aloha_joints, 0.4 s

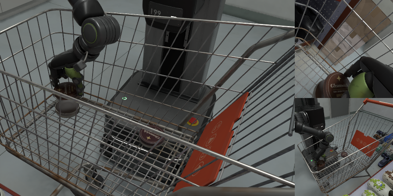R joints 122 38 47 119 91 94 -18, 398 -165 518, 0 2 -100, -3 -100 -2, 46, tips 16 5 113, 17 85 113, 6 50 63, -12 47 58, -25 44 53. Torso joints 386. Camera 917 255 1017, -73 -26 -63, -39 92 8
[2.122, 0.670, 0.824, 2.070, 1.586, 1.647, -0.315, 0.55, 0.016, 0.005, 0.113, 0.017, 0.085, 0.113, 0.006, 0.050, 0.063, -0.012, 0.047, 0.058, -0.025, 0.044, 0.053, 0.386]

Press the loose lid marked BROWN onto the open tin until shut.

[2.098, 0.640, 0.819, 2.046, 1.590, 1.651, -0.289, 0.37, 0.016, 0.016, 0.113, 0.017, 0.081, 0.113, 0.006, 0.050, 0.063, -0.012, 0.047, 0.057, -0.025, 0.044, 0.053, 0.386]
